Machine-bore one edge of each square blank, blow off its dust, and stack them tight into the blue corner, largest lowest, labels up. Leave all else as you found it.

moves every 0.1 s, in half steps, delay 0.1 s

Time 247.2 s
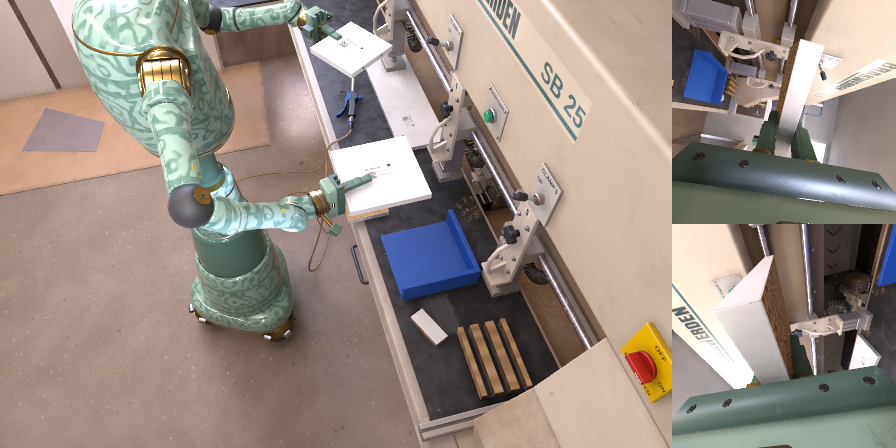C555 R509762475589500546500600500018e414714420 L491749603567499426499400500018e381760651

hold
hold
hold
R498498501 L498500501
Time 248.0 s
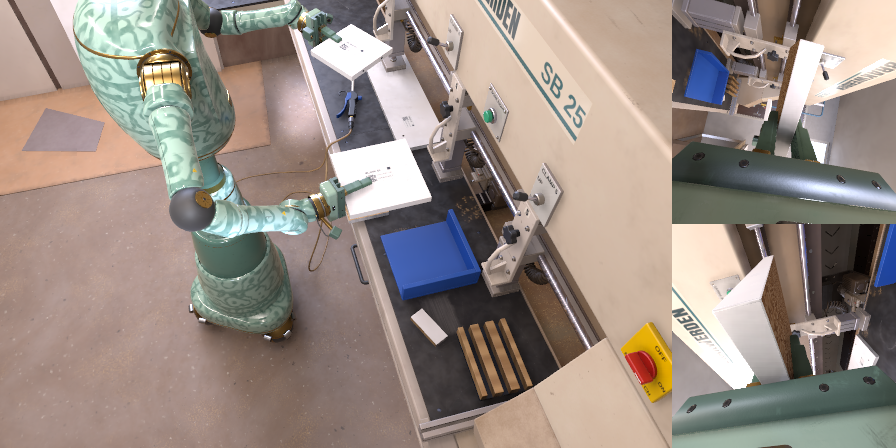C555 R509765475589500546500600500018e414715420 L491751603567499426499400500018e381762650

R498532501e497538499 L498534501e500544486
R498540501e496546500 L498542501e500550486
R498548501e496552500 L497548499e499554484
R498550501e497554502 L497550499e499552484
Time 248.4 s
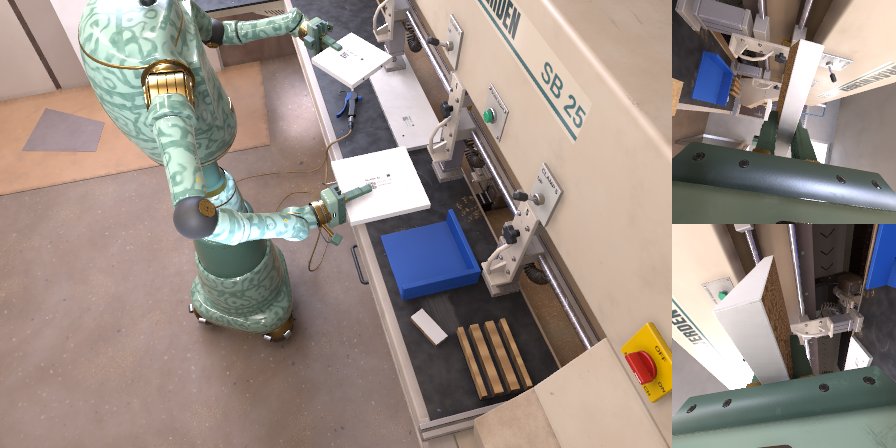C555 R509773475589500546500600500018e414723420 L491760603567499426499400500018e381771648

R498542501e498548501 L498542501e500548488
R497538499e497542499 L498538501e500546493
R497536499e499540498 L498538501e501546494
R498538501e499542498 L497540499e501546494
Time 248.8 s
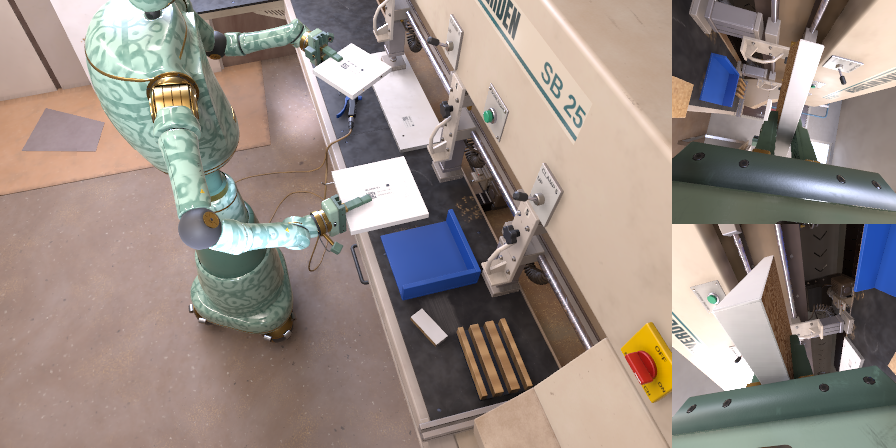C555 R509784475589500546500600500018e414735421 L491771603567499426499400500018e381783646

R498540501e500544500 L497540499e500548493
R498538501e499542498 L497538499e501546494
R498538501e499542498 L498540501e501546494
R498538501e500540500 L498538501e501546494
